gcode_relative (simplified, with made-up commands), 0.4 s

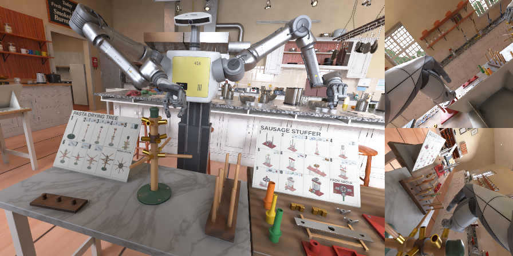R 505 40 332, 54 13 -83, -3 99 14, 13, tips 15 30 134, 17 71 135, 7 47 80, -11 43 71. L 156 720 382, 49 -9 -87, -85 16 -50, 13, tips 15 -30 134, 17 -72 135, 7 -47 80, -11 -44 71. Base. Camera 1145 251 471, -94 -20 -27, -23 97 6

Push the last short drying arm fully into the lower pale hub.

T1 G91 G1 X4.6 Y85.3 Z-59.7 A-3.6 B1.2 C1.0 S12.7
T2 G91 G1 X0.0 Y0.0 Z0.0 A0.0 B0.0 C0.0 S13.1
